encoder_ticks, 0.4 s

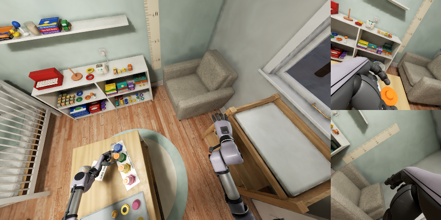R joints -25 12 128 -25 -43 16, 408 -369 1163, 42 -38 -82, 89 2 45, 96, tips 15 -12 123, 26 105 124, 5 106 125, -16 106 122, -40 102 103. L joints -12 31 76 105 -37 -17, 388 332 923, 19 -82 -54, -95 -29 11, 28, tips 15 -17 124, 23 -75 126, 5 -44 71, -11 -41 62, -27 -39 56. Torso joints 784. Base. Camera 224 -12 1800, 48 -9 -87, -19 -98 0
1764,2183,3504,1761,1555,2236,96,15,-12,123,26,105,124,5,106,125,-16,106,122,-40,102,103,1912,2398,2910,3241,1624,1851,28,15,-17,124,23,-75,126,5,-44,71,-11,-41,62,-27,-39,56,784,0,0,2048

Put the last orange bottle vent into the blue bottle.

1763,2183,3504,1761,1555,2235,96,15,-12,123,26,105,124,5,106,125,-16,106,122,-40,102,103,1899,2404,2928,3242,1636,1862,27,15,-18,124,23,-75,126,5,-44,74,-11,-40,66,-27,-37,59,784,0,0,2048
